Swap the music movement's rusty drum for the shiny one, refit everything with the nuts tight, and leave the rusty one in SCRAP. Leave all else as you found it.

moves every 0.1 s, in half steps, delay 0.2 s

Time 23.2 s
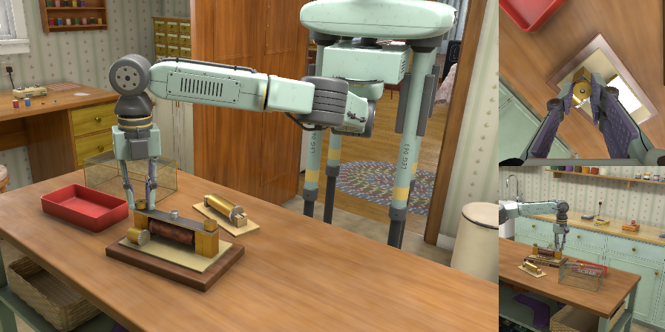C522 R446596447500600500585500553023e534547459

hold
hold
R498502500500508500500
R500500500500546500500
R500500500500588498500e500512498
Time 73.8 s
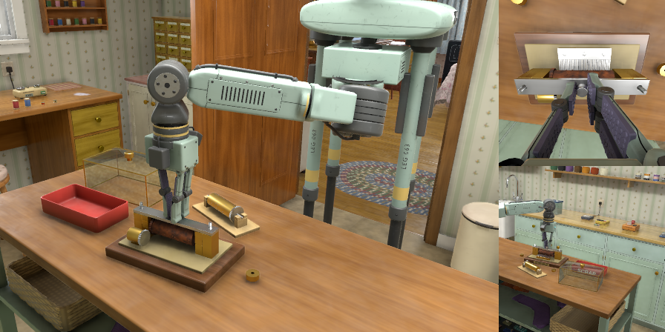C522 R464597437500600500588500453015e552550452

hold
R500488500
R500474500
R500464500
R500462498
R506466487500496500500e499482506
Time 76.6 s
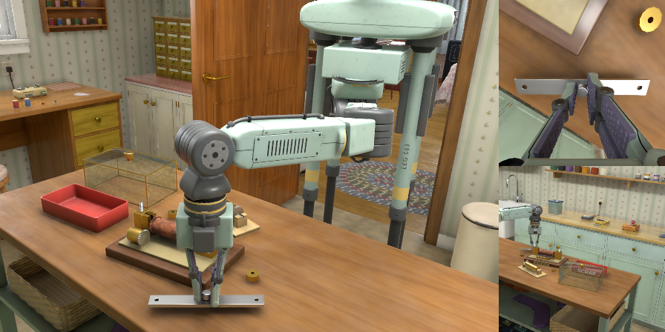C522 R483613397500600500600500503014e556560450

R500514500
R500506502
R500502502500500500516
hold
hold
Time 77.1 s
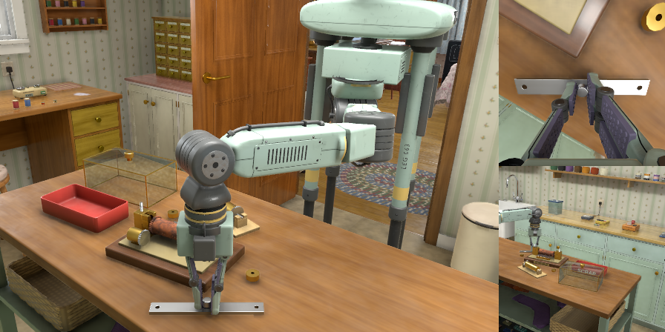C522 R483617397500600500600500503014e556562449

hold
hold
hold
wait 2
R500480500
R500458502500498500518
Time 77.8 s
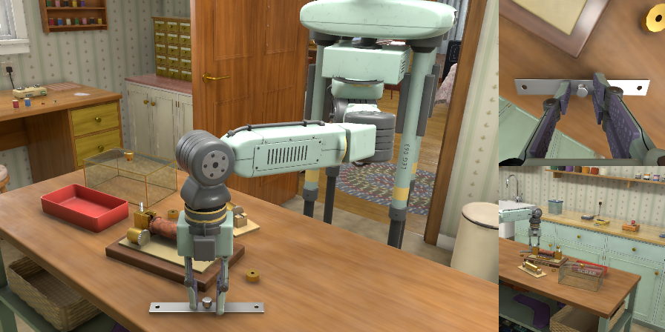C522 R483617397500600500600500503030e556562449

R495440511504490500500e491466509
R489432525508480501500
R481424542514470504500
R477424558518460504500
R472432569521448507500
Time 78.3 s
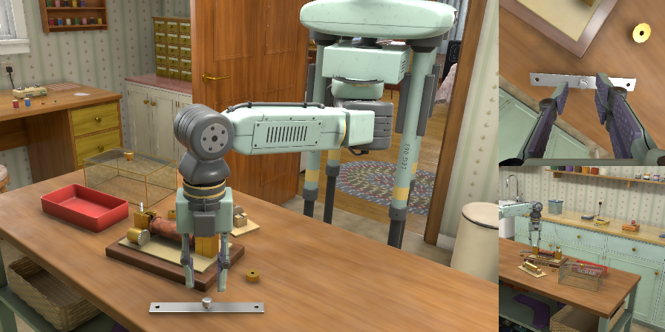C522 R482605399500600503599500511041e555556450

R467446575523442509500e518478504
R465460580525438511500
R464476582522438515500
R467488579520442516500
R470498569518448518500
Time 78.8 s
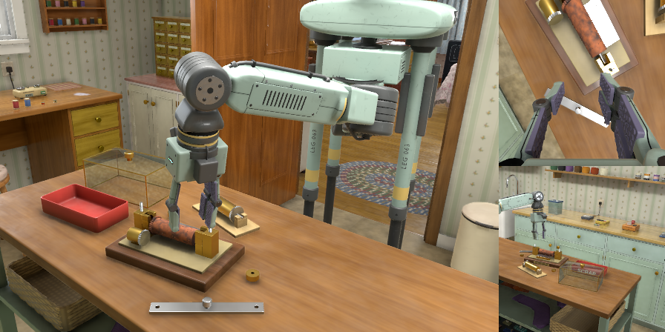C522 R474588418487597518583501555048e557550452

R473508555514456516500e555508496
R481518542509466513500
R489524527505480509500
R495524511504492504500
R498516504
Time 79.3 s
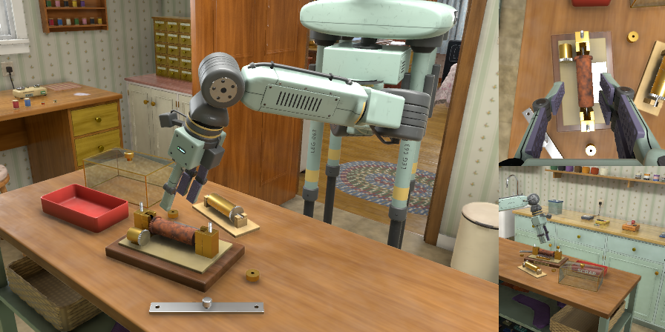C522 R466589436464591520549501587048e573552450

R500506500
hold
hold
R500516500
R500530500
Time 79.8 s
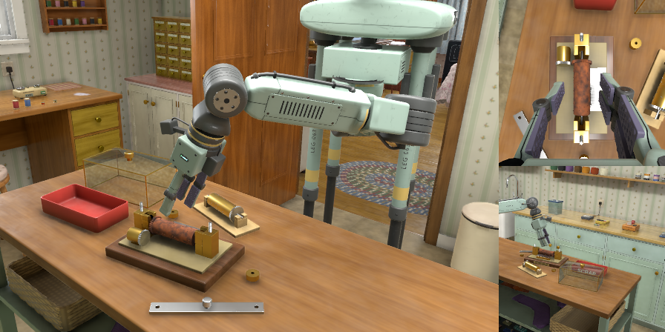C522 R465592436463591520547500588048e574554450

R500536498
R500536498
R500536500
R500532500
R500526500e502508498
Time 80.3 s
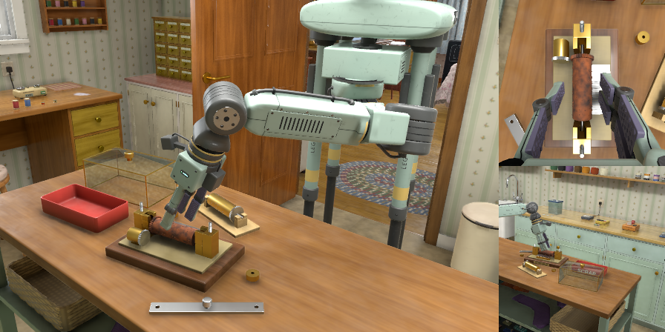C522 R466601436463591520547500588048e575559449

R500522500e504500500
R500512500e502502500
hold
hold
R500500500500500500475
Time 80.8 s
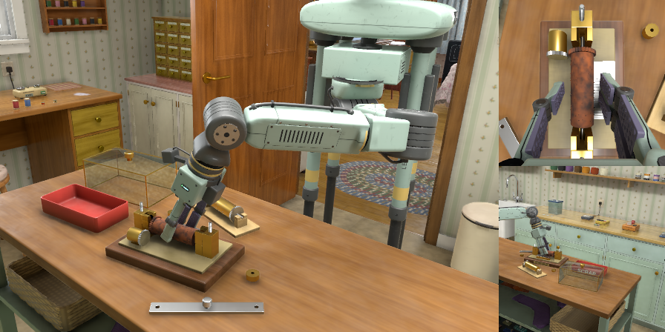C522 R466605436463591520548500588049e575560448

hold
hold
hold
hold
hold
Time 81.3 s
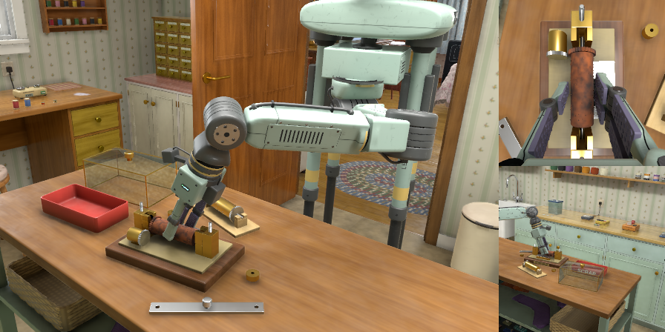C522 R466605436463591520548500588031e575560448

hold
hold
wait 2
R498484500
R498466500
R500450502
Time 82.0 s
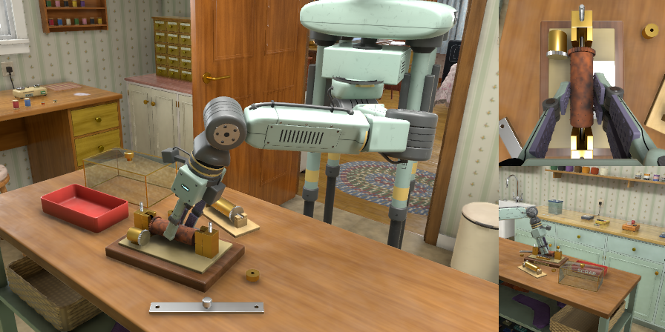C522 R466605436463591520548500588031e575560448

R500442502
R491432505e487460509
R480428514
R461446528
R441466539500502502500
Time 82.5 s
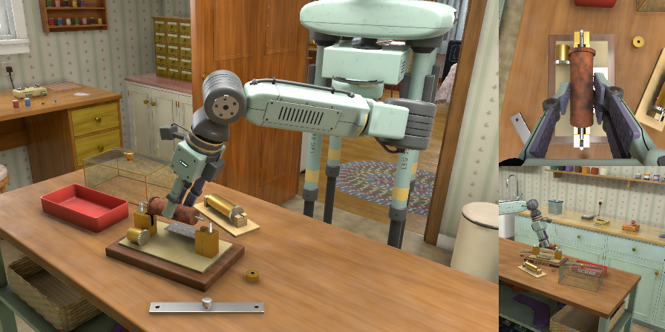C522 R465592437463591520547500588031e573554450

R426486550502502502500
R417494557502502502500e430492510
R412500560500502502500e426492514
R412502560500502502500e423496517
R413510558502502502500e423502519
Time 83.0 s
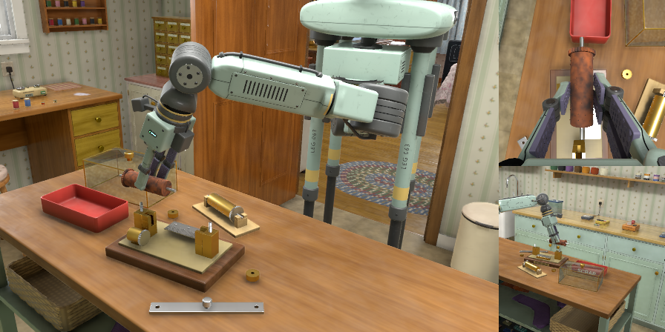C522 R448584448462590522549499587031e558549452

R413516558502502504500e425506522
R415524559e427512524
R417532557500502502500e424518527
R421536553500502502500e426518530
R428536548500502502500e434520531
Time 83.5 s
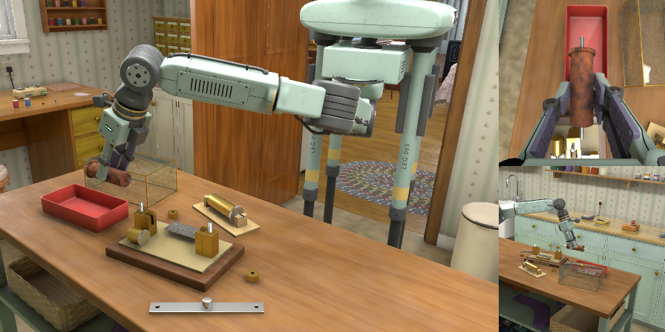C522 R422588465462589523551500586031e532551459

R439532541e446520528
R454530533500502502500e459518521
R472526519e479514512
R485524508e489514505
R496516502e498508500
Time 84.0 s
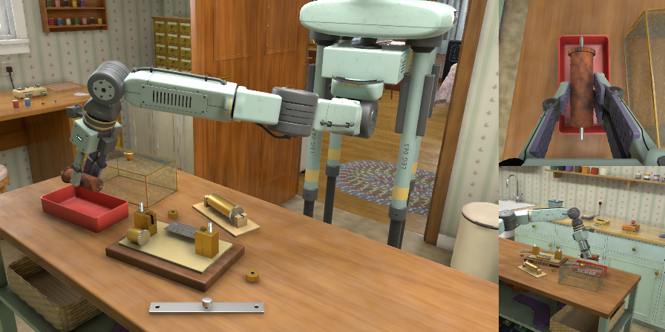C522 R407597476462589524552500585031e520555465

hold
hold
hold
R504518498502498500500
R508540499
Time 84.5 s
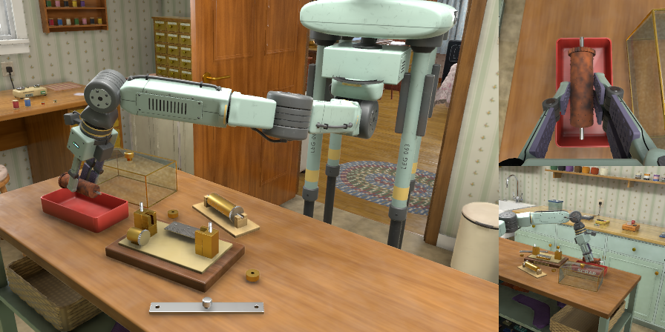C522 R405600477461589524553500585031e519557466

R508550499500498502500
R504546500
R502534500500500500500
R500524500
R500512500e500500500
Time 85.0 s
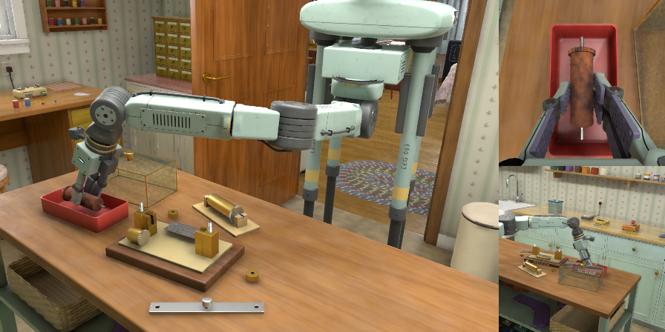C522 R406610477460589523551500586031e521561463

R500504500500500500510
hold
hold
hold
hold
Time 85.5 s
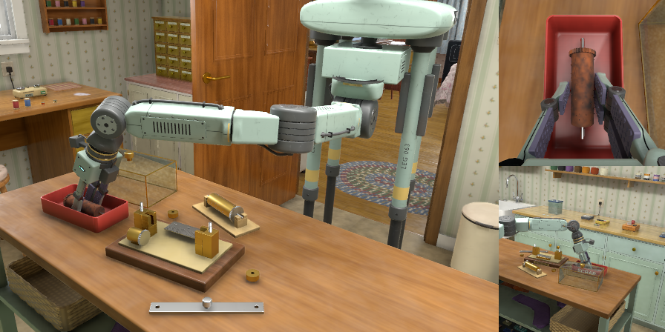C522 R406613477460589524551500586041e521563463

hold
R500482500
R500462500
R502448502
R504444500498502500507
R512446499492514499500e505468507
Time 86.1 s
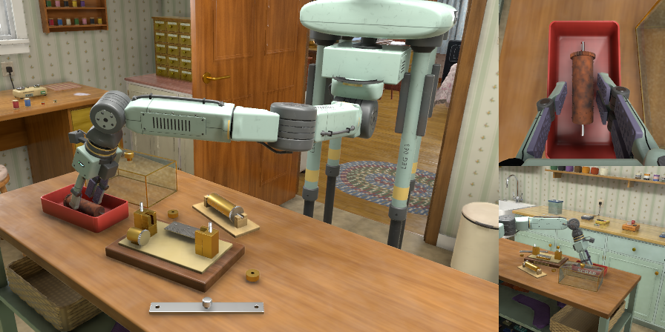C522 R406609477460589524551500586041e521561463

R524452501482530500500e512466503
R540466501474546501500e519468496
R550478502468556500500
R552486502466562498500
R554486502466566496500
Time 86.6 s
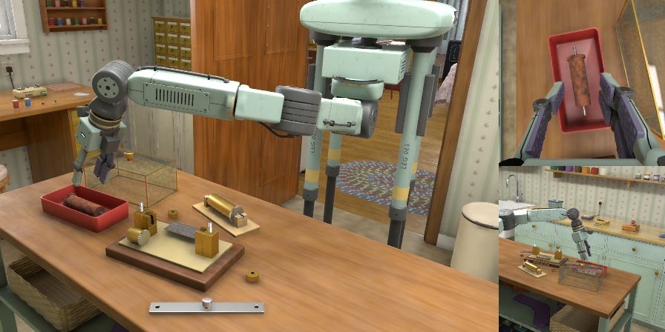C522 R411596477464591520568510573048e523553464

R554486500468566494500e525478495
R556486500470568495500e523476495
R556486502473570491500e521480496
R556486502475568489500e516482498
R554490502477566489500e519486496
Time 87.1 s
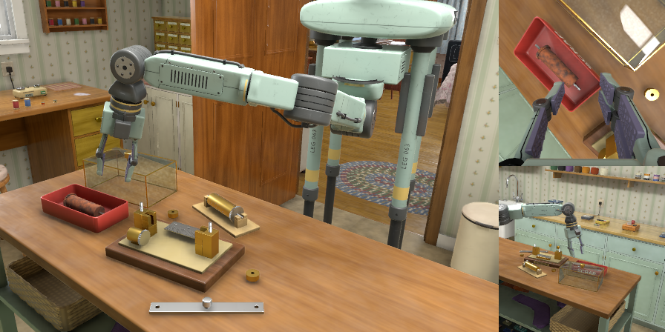C522 R428592478477597508597522509048e531546461

R554492500477570487500e521486496
R554494500480570486500e516486498
R556498502480570484500
R554502502482568484500
R554506502484570482500
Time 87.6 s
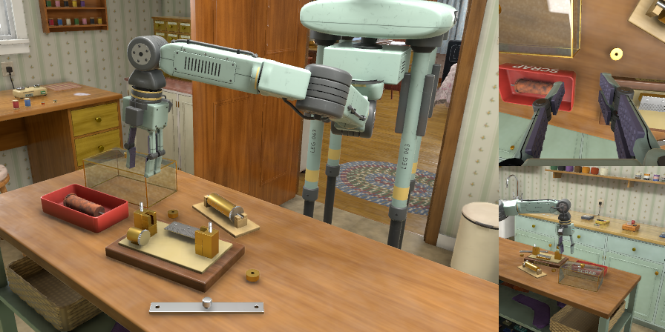C522 R441590478489599499586509450048e536543460

R554508502486570478500e517496496
R556510502489570477500e517494496
R556510500491570475500e515496496
R556510500491570475500e515496496
R554510502493568473500
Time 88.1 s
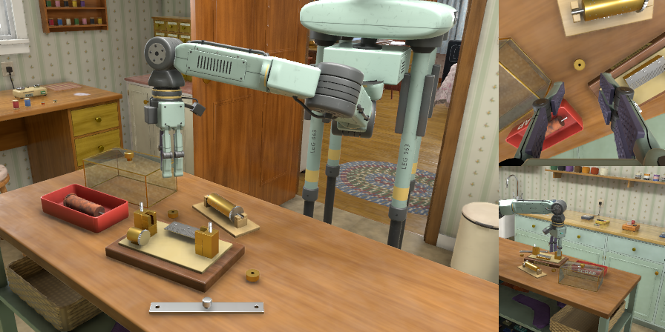C522 R458591479503599487532486406048e542542458

R556508502495570471500
R554508502497566471500
R554510502499566470500e513500495
R552508502502564468500e512498497
R552508502502562468500e512498497
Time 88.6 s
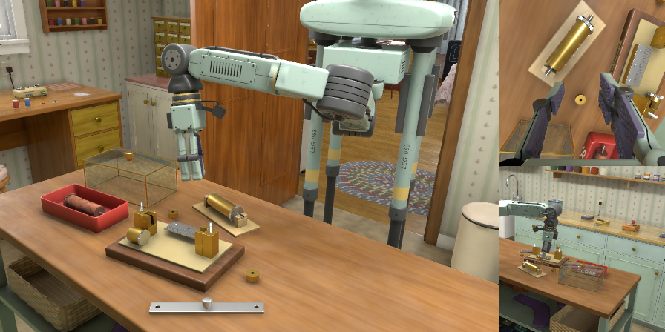C522 R472594479515596476466482408048e546543457

R544508501501552472500e513478506
R534506502503540476500e511470509
R522512501502526484500
R512518499501514492500
R504514500500506496500
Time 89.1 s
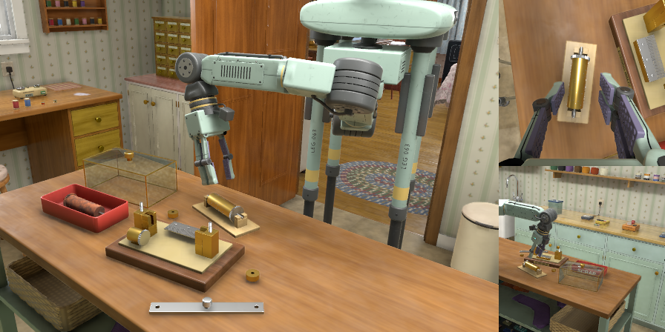C522 R484596480524592468426496433048e549539457

hold
hold
hold
R500514498
R500528496
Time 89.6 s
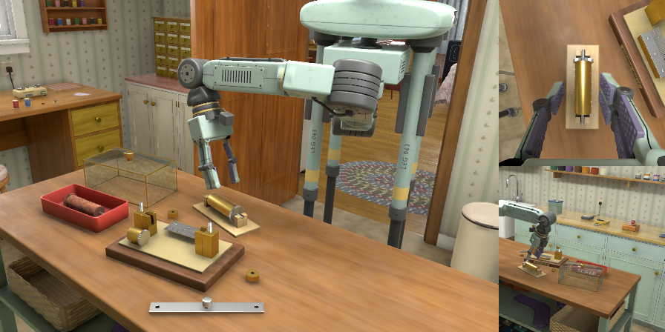C522 R485598480526591467421500438048e549540457

R500536496
R500536496502502500500
R500534498e498512496
R500532500500500500500
R500526500
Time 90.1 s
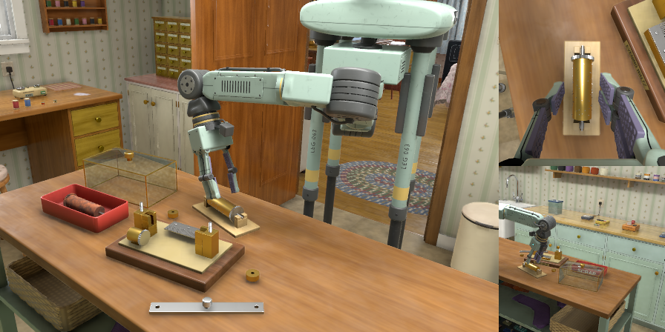C522 R485606479526591467421500439048e548544455

R500520500
R500512500
hold
hold
R500500500500500500475
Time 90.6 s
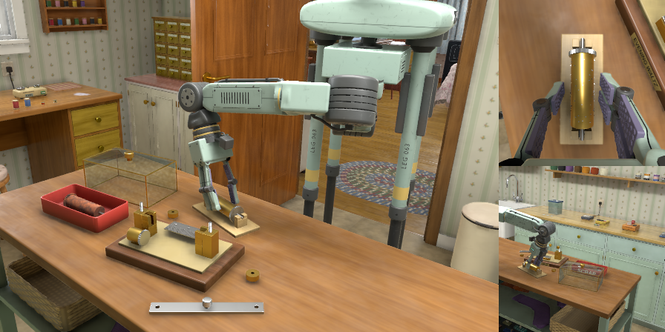C522 R485611479526591467421500438048e548546455

hold
hold
hold
hold
hold
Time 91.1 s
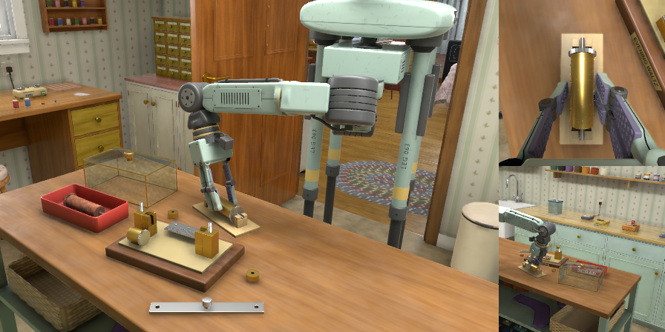C522 R485612479526591467421500438034e548546455

hold
hold
hold
hold
R500476500
R500452498500498500500
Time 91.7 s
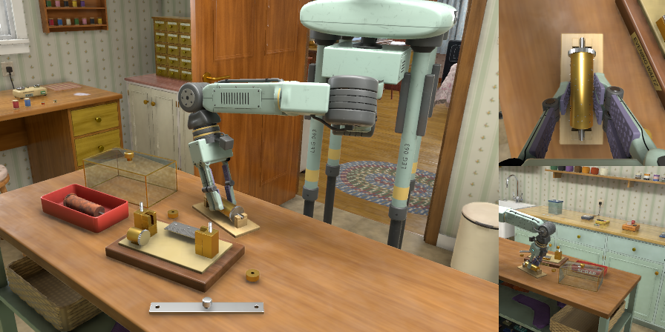C522 R485612479526591467421500438031e548546455

R499430494500484500500e505464513
R496420485500466500500e500460516
R490440479500448500500e492472515
R489466475500434498500e487488511
R489480471500428498500e485496506
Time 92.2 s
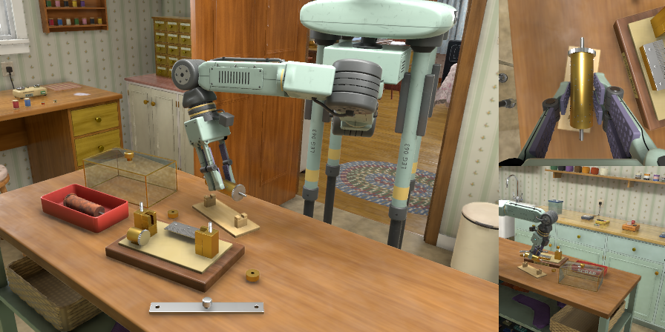C522 R484596477531591472433500426031e549540457

R489484471500428500500e489496505
R489484473498428500500e494496503
R487484472498428500500e494498503
R485484472500428500500e498500502
R487484470500426500500e502500500
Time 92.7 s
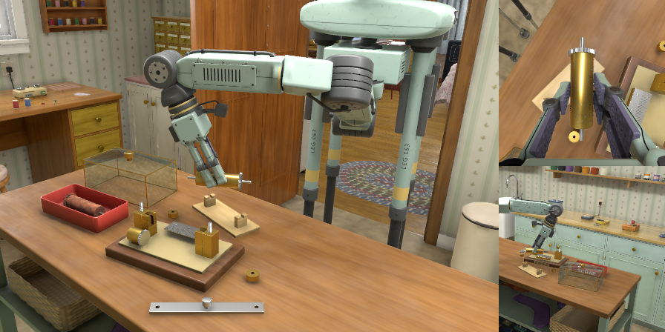C522 R481591469542591498494501400031e546538459

R487484470498426500500e506498499
R487484472498430500500e508498497
R485484472500428500500e512498497
R485488470500426500500e516498498
R486490468500428500500e521498496
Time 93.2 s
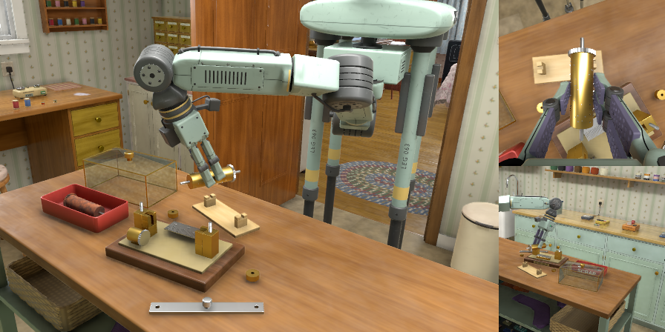C522 R478587462534591525558500419031e546538459

R485490470500428500500e525508489
R485494470500426500500e530514485
R485498470500428500500e534520484
R483498470500428500500e538522484
R483500470500426500500e540524483
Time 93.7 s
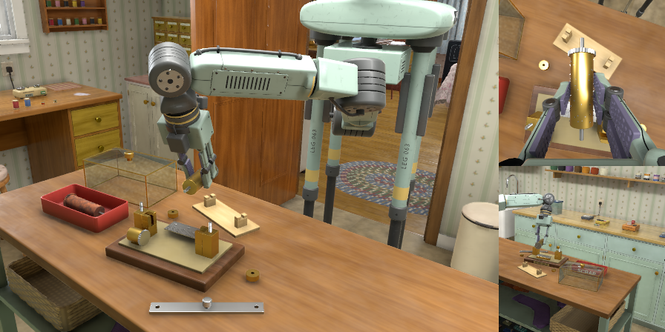C522 R474585453511590541596500474031e551539457

R485500470500428500500e544516487
R486500468500428500500e546516489
R486498468500428500500e545512491
R486500468500428500500e543512493
R486500468500430500500e539512494
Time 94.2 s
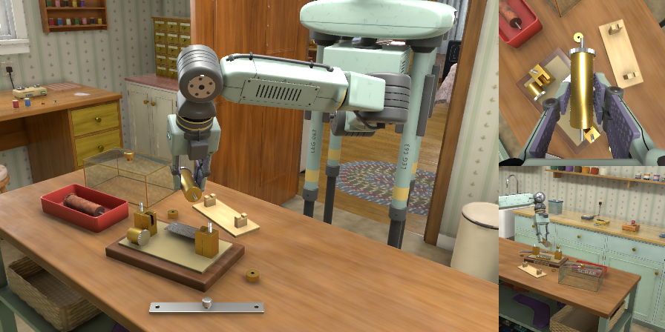C522 R469585444480590538588500547031e564545452

R487504470500432500500e538500500
R491520477500444500500
R492540481500458500500
R495542489500476500500
R498534496
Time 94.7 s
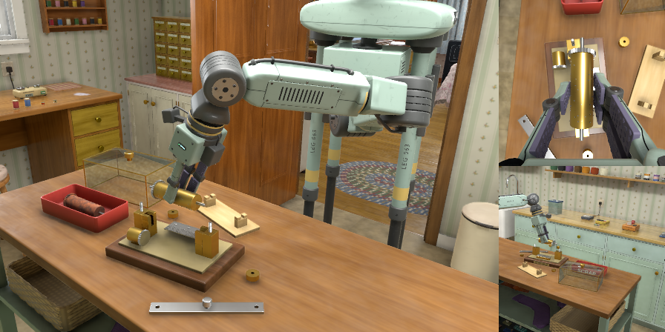C522 R466589437464591522551500586031e573546452

R500516500
hold
hold
hold
R500510500
R500522502
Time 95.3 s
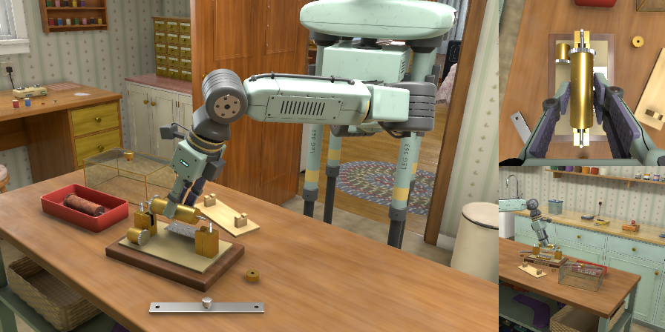C522 R466594436463591520547499588031e574548451

R500524502
R500518500
R500508500
hold
hold
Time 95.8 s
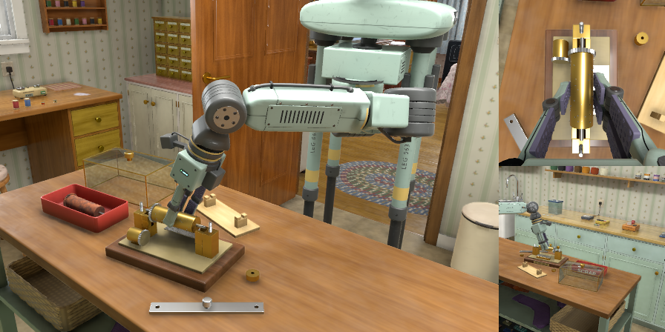C522 R465599436463591520547499588031e574550451

R500500500
R500504500e502492502
R500508500e500498500
R500510500e502500500
R500510500e502506498
R500510500e502506498
